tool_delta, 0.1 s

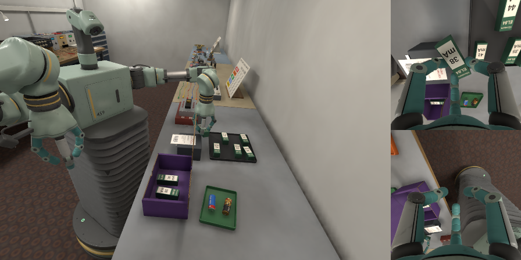R -309 338 365, 0 100 1, -68 0 74, 36, tips 0 -26 146, 22 13 147, -22 13 146. L 69 460 741, 1 100 0, 91 -1 42, 33, tips 0 28 147, 19 -13 145, -18 -13 145. Base. Camera 576, 4 53 85, 100 -7 0

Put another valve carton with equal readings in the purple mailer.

R500500500500500500501t500500500i500500500m500500500 L505439490501500480485t500490497i495506498m505507498 B500500500
